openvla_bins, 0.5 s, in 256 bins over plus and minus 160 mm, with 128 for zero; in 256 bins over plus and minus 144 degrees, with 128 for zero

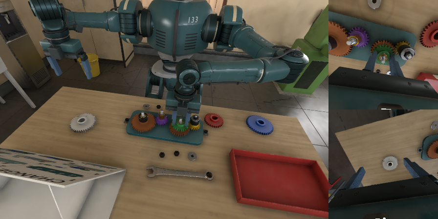R -334 -133 586, -3 72 70, 99 13 -9, 110. L 60 45 594, -2 71 70, 99 13 -10, 35. Base. Camera 502, 3 -72 -69

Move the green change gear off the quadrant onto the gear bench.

128 128 128 128 128 128 255 129 102 103 128 128 128 58 128 128 128
